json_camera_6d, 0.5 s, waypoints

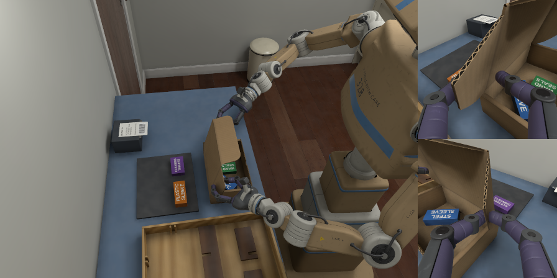R 48 -57 1236, -67 71 -21, -71 -53 47, 0, tips 0 -7 146, 0 8 146. L 33 149 1076, -70 -28 66, 68 -55 49, 20, tips 0 19 146, 0 -18 146. Base. Camera 1041, 0 -66 -75
{"right": {"position": [0.048, -0.057, 1.236], "rotation": [-0.222, -0.462, -0.859, -0.708, -0.529, 0.468], "gripper": 0.000, "thumb": [0.000, -0.007, 0.146], "index": [0.000, 0.008, 0.146]}, "left": {"position": [0.033, 0.149, 1.076], "rotation": [-0.227, -0.790, -0.570, 0.679, -0.548, 0.489], "gripper": 0.020, "thumb": [0.000, 0.019, 0.146], "index": [0.000, -0.018, 0.146]}, "base": [0.000, 0.000, 0.000]}

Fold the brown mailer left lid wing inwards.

{"right": {"position": [0.049, -0.057, 1.236], "rotation": [-0.221, -0.463, -0.858, -0.708, -0.529, 0.467], "gripper": 0.000, "thumb": [0.000, 0.004, 0.140], "index": [0.000, -0.012, 0.136]}, "left": {"position": [0.045, 0.156, 1.042], "rotation": [-0.230, -0.786, -0.574, 0.670, -0.556, 0.492], "gripper": 0.020, "thumb": [0.000, 0.018, 0.145], "index": [0.000, -0.018, 0.146]}, "base": [0.000, 0.000, 0.000]}
